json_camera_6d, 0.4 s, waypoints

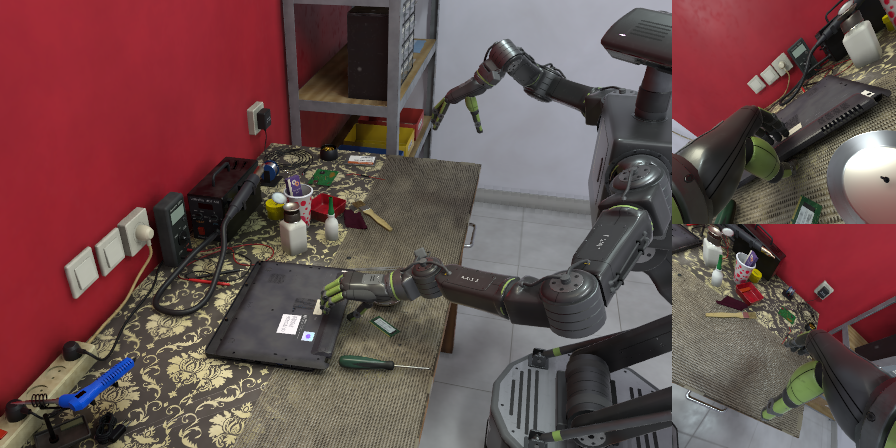R 327 -261 1694, 3 86 52, -96 -13 26, 96, tips 15 -12 123, 21 106 124, 4 106 125, -13 107 122, -28 104 102. L 9 182 1344, -46 70 54, 86 50 9, 40, tips 15 -20 124, 21 -74 125, 4 -74 126, -13 -74 122, -27 -77 109. Camera 880, -2 -86 -52
{"right": {"position": [0.327, -0.261, 1.694], "rotation": [-0.285, 0.503, -0.816, -0.958, -0.126, 0.258], "gripper": 0.096, "thumb": [0.015, -0.012, 0.123], "index": [0.021, 0.106, 0.124], "middle": [0.004, 0.106, 0.125], "ring": [-0.013, 0.107, 0.122], "little": [-0.028, 0.104, 0.102]}, "left": {"position": [0.009, 0.182, 1.344], "rotation": [0.212, -0.509, 0.834, 0.861, 0.502, 0.087], "gripper": 0.040, "thumb": [0.015, -0.020, 0.124], "index": [0.021, -0.074, 0.125], "middle": [0.004, -0.074, 0.126], "ring": [-0.013, -0.074, 0.122], "little": [-0.027, -0.077, 0.109]}}

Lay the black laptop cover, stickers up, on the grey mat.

{"right": {"position": [0.327, -0.261, 1.694], "rotation": [-0.285, 0.503, -0.816, -0.958, -0.127, 0.257], "gripper": 0.096, "thumb": [0.015, -0.012, 0.123], "index": [0.021, 0.106, 0.124], "middle": [0.004, 0.106, 0.125], "ring": [-0.013, 0.107, 0.122], "little": [-0.028, 0.104, 0.102]}, "left": {"position": [0.005, 0.185, 1.346], "rotation": [0.212, -0.508, 0.835, 0.830, 0.545, 0.120], "gripper": 0.026, "thumb": [0.015, -0.027, 0.124], "index": [0.021, -0.066, 0.125], "middle": [0.004, -0.068, 0.126], "ring": [-0.013, -0.067, 0.122], "little": [-0.027, -0.069, 0.109]}}
